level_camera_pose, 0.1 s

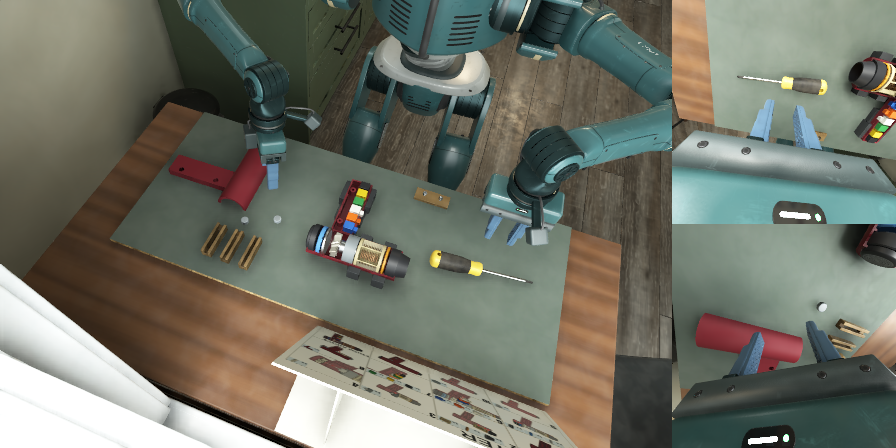R -110 754 596, -5 99 -15, 26 -13 -96, 60. L 309 683 413, 0 100 0, -94 0 34, 28. Base. Camera 839, 3 85 53, 100 -3 0
R473689399495599485526487404060 L577671353500600500406500534028 B500500500

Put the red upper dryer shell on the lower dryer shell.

R459689402497600492496492400060
